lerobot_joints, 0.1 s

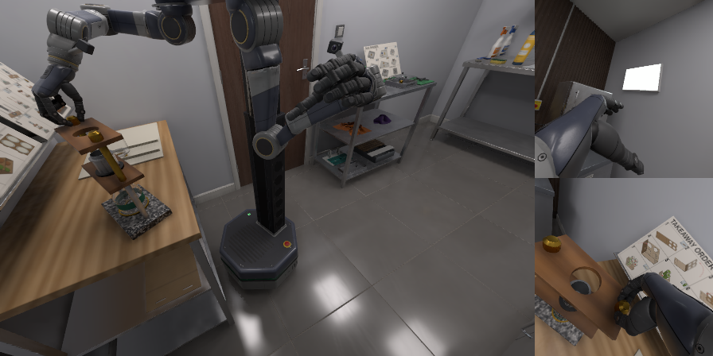R joints 50 97 -91 109 68 -61 51, 500 -136 1177, 1 0 -100, 96 27 1, 17, tips 16 32 123, 23 63 124, 6 65 123, -10 41 60, -21 40 54. L joints 88 11 20 113 101 -93 -11, 238 477 1281, 92 -28 -26, -38 -63 -67, 96, tips 15 12 123, 21 -106 124, 4 -106 125, -13 -107 122, -28 -104 102. Torso joints 745. Base. Camera 497 668 1385, -53 -58 -62, -71 70 -5
{"right_j1.pos": 49.6, "right_j2.pos": 96.7, "right_j3.pos": -90.7, "right_j4.pos": 109.1, "right_j5.pos": 67.7, "right_j6.pos": -61.4, "right_j7.pos": 51.4, "right_grip.pos": 18, "right_thumb_x.pos": 16.4, "right_thumb_y.pos": 31.6, "right_thumb_z.pos": 123.0, "right_index_x.pos": 23.2, "right_index_y.pos": 63.0, "right_index_z.pos": 124.0, "right_middle_x.pos": 6.1, "right_middle_y.pos": 64.8, "right_middle_z.pos": 123.3, "right_ring_x.pos": -9.7, "right_ring_y.pos": 41.0, "right_ring_z.pos": 59.5, "right_little_x.pos": -21.2, "right_little_y.pos": 40.3, "right_little_z.pos": 54.0, "left_j1.pos": 88.3, "left_j2.pos": 11.0, "left_j3.pos": 19.6, "left_j4.pos": 112.7, "left_j5.pos": 101.2, "left_j6.pos": -92.5, "left_j7.pos": -10.6, "left_grip.pos": 100, "left_thumb_x.pos": 15.0, "left_thumb_y.pos": 12.0, "left_thumb_z.pos": 123.1, "left_index_x.pos": 21.1, "left_index_y.pos": -105.7, "left_index_z.pos": 124.2, "left_middle_x.pos": 4.0, "left_middle_y.pos": -106.2, "left_middle_z.pos": 125.3, "left_ring_x.pos": -12.5, "left_ring_y.pos": -106.9, "left_ring_z.pos": 121.5, "left_little_x.pos": -28.1, "left_little_y.pos": -104.4, "left_little_z.pos": 102.2, "t1.pos": 745.2, "forward.pos": 0.0, "left.pos": 0.0, "turn_left.pos": 0.0}

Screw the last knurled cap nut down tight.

{"right_j1.pos": 48.3, "right_j2.pos": 97.6, "right_j3.pos": -91.7, "right_j4.pos": 109.0, "right_j5.pos": 66.2, "right_j6.pos": -62.6, "right_j7.pos": 56.5, "right_grip.pos": 2, "right_thumb_x.pos": 18.5, "right_thumb_y.pos": 59.3, "right_thumb_z.pos": 111.0, "right_index_x.pos": 21.2, "right_index_y.pos": 49.4, "right_index_z.pos": 119.3, "right_middle_x.pos": 5.4, "right_middle_y.pos": 52.9, "right_middle_z.pos": 119.2, "right_ring_x.pos": -9.7, "right_ring_y.pos": 41.7, "right_ring_z.pos": 57.2, "right_little_x.pos": -21.1, "right_little_y.pos": 41.0, "right_little_z.pos": 52.5, "left_j1.pos": 88.2, "left_j2.pos": 10.9, "left_j3.pos": 19.5, "left_j4.pos": 112.7, "left_j5.pos": 101.1, "left_j6.pos": -92.4, "left_j7.pos": -10.7, "left_grip.pos": 100, "left_thumb_x.pos": 15.0, "left_thumb_y.pos": 12.0, "left_thumb_z.pos": 123.1, "left_index_x.pos": 21.1, "left_index_y.pos": -105.6, "left_index_z.pos": 124.2, "left_middle_x.pos": 4.0, "left_middle_y.pos": -106.2, "left_middle_z.pos": 125.3, "left_ring_x.pos": -12.6, "left_ring_y.pos": -106.9, "left_ring_z.pos": 121.5, "left_little_x.pos": -28.1, "left_little_y.pos": -104.4, "left_little_z.pos": 102.2, "t1.pos": 745.3, "forward.pos": -0.1, "left.pos": 0.0, "turn_left.pos": 0.0}
